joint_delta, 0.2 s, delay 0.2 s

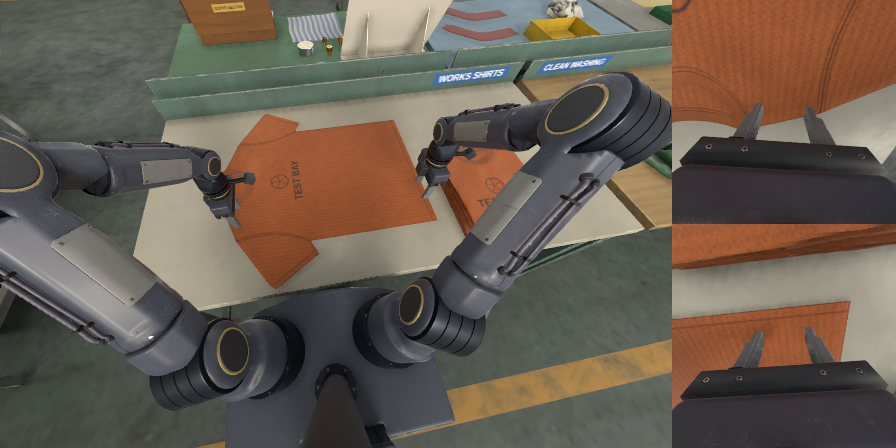R joints 25 31 6 97 -29 49 -91, 456 -375 50, 0 1 -100, -100 2 0, 57. L joints 7 34 8 105 -34 47 -65, 455 223 49, 0 0 -100, -100 -1 0, 57. Torso joints 477. Base. Camera 37 -12 672, 47 -8 -88, -18 -98 0

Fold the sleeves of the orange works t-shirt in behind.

R499510497501491492497500 L503510498501493490494500
